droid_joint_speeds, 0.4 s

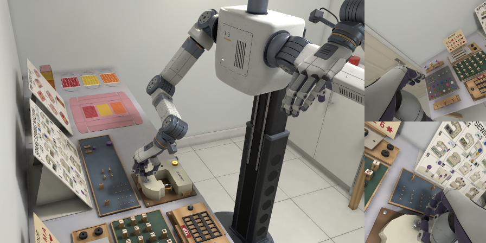R joints 38 10 -75 91 3 -96 94, 494 5 74, 0 0 -100, 91 -41 0, 2, tips 17 34 106, 19 57 108, 7 45 63, -10 42 56, -22 41 51. L joints -49 74 100 122 96 -102 17, 320 473 535, 0 0 -100, -100 0 0, 96, tips 15 12 123, 21 -106 124, 4 -106 125, -13 -107 122, -28 -104 102. Torso joints 836. Base. Camera 939 921 859, -48 -74 -48, -85 53 4

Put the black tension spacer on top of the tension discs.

[-0.04, 0.00, -0.01, -0.04, -0.03, 0.07, 0.03, 1.00, 0.000, 0.000, 0.000, 0.000, 0.000, 0.000, 0.000, 0.000, 0.000, 0.000, 0.000, 0.000, 0.000, 0.000, 0.000, 0.00, 0.00, 0.00, 0.00, 0.00, 0.00, 0.00, 0.00, 0.000, 0.000, 0.000, 0.000, 0.000, 0.000, 0.000, 0.000, 0.000, 0.000, 0.000, 0.000, 0.000, 0.000, 0.000, 0.000, 0.000, 0.000, 0.000]
